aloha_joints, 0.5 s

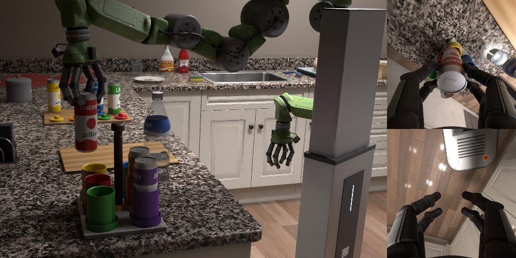R joints 1 -28 -4 121 146 107 62, 246 -199 809, 0 0 -100, 12 99 0, 40, tips 18 -28 147, 18 28 146, -18 28 146, -18 -28 146. L joints 73 51 50 10 59 -153 94, 232 752 1202, -9 -3 -100, 25 -97 1, 35, tips 19 25 146, 18 -26 146, -18 -28 146, -18 30 146. Torso joints 828. Base. Camera -840 1452 1471, 67 -69 -26, -71 -70 3
[1.268, 0.888, 0.881, 0.178, 1.029, -2.663, 1.638, 0.27, 0.019, 0.025, 0.146, 0.018, -0.026, 0.146, -0.018, -0.028, 0.146, -0.018, 0.030, 0.146, 0.020, -0.496, -0.070, 2.107, 2.548, 1.864, 1.081, 0.31, 0.018, -0.028, 0.147, 0.018, 0.028, 0.146, -0.018, 0.028, 0.146, -0.018, -0.028, 0.146, 0.828, 0.000, 0.000, 0.000]

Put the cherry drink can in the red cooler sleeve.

[1.407, 0.920, 0.750, 0.212, 0.939, -2.556, 1.769, 0.16, 0.018, 0.010, 0.141, 0.021, -0.001, 0.136, -0.015, 0.000, 0.135, -0.015, 0.000, 0.134, 0.023, -0.496, -0.068, 2.107, 2.547, 1.866, 1.077, 0.32, 0.018, -0.028, 0.147, 0.018, 0.028, 0.146, -0.018, 0.028, 0.146, -0.018, -0.028, 0.146, 0.827, 0.000, 0.000, 0.000]
